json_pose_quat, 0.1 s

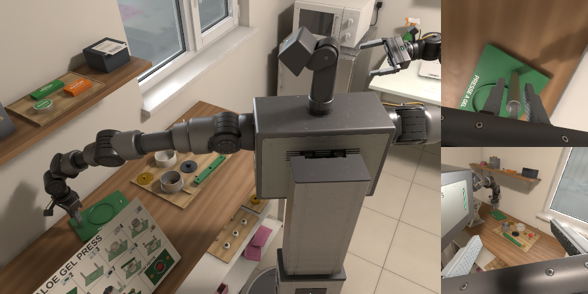R 374 -235 556, -4 99 -15, 92 10 38, 110. L 99 890 80, 0 0 -100, 51 86 0, 30. Base. Camera -723 218 1156, 74 6 -66, 2 -100 -7
{"right": {"position": [0.374, -0.235, 0.556], "rotation": [0.373, -0.409, -0.639, -0.534], "gripper": 0.110}, "left": {"position": [0.099, 0.890, 0.080], "rotation": [0.002, 0.263, 0.965, -0.002], "gripper": 0.030}, "base": [0.000, 0.000, 0.000]}

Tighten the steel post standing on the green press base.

{"left": {"position": [0.099, 0.889, 0.079], "rotation": [0.000, 0.004, 1.000, -0.001]}}
